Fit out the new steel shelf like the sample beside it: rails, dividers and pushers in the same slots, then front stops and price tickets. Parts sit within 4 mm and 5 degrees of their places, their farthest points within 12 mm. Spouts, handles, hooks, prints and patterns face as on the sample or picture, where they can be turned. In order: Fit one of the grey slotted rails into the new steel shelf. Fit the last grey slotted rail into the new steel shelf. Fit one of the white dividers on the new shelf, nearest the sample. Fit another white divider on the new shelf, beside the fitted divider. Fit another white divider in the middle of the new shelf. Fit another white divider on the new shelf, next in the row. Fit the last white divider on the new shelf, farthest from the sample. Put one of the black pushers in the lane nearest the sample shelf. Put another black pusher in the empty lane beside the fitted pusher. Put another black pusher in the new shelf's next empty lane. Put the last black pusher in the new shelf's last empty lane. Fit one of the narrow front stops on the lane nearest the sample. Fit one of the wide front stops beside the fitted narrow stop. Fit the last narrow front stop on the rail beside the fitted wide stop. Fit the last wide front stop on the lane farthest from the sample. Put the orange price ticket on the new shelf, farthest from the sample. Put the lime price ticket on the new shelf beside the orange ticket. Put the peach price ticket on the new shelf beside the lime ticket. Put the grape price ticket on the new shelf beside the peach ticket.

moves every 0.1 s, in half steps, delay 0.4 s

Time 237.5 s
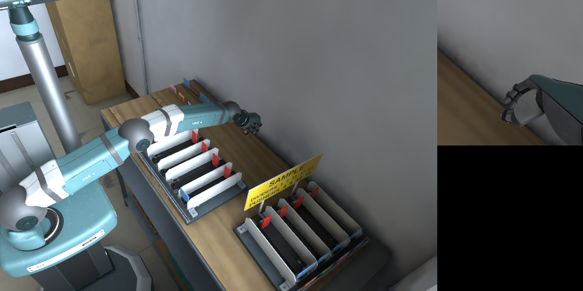C545 R541714480513599510580484558014t515532624i524562625m506562625e443652404

B438500499
B444500499
B451500499
B460500499
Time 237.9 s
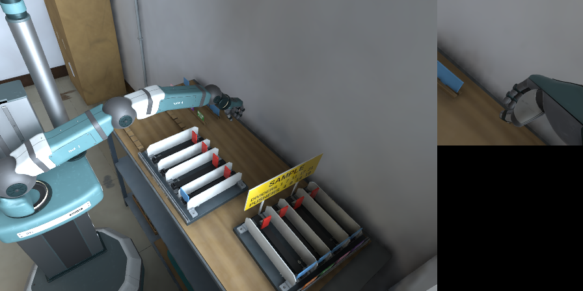C545 R524714504513599510580484558014t515532624i524562625m506562625e426652427

B469500499
B480500499
B490500500
hold
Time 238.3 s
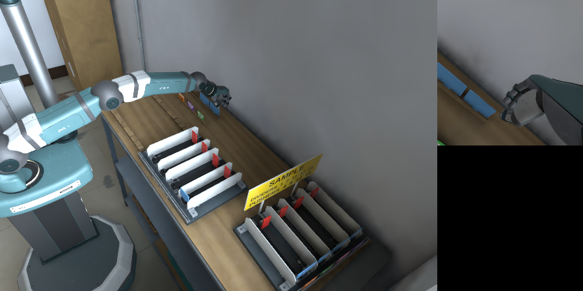C545 R510714523513599510580484558014t515532624i524562625m506562625e412652446

hold
hold
hold
hold
